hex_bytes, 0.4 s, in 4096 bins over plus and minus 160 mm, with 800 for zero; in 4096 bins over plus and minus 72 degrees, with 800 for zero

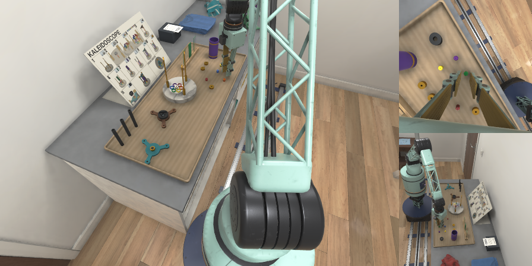R 154 676 909, 0 100 0, 46 0 -89, 29. Base. Camera 718, 0 82 58, 100 0 0

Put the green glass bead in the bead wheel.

7FE804838805803800D5B800800800
